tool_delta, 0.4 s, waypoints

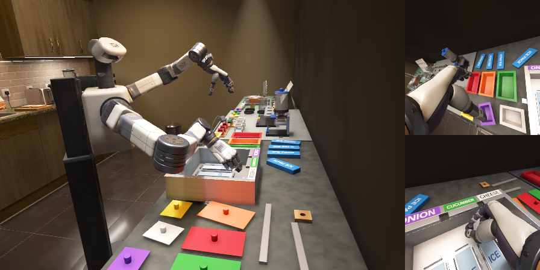R 118 430 1001, 43 87 25, 50 0 -87, 3, tips 15 33 124, 16 59 126, 7 44 66, -10 42 59, -21 41 54. L 83 158 1315, 0 100 0, -93 0 -36, 96, tips 15 12 123, 21 -106 124, 4 -106 125, -13 -107 122, -28 -104 102. Base. Camera 1282, -2 27 96, 100 6 0

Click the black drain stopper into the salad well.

R484501527496494498497t501505499i501495499m500500500r500500500l501500500 L500500500 B500500500
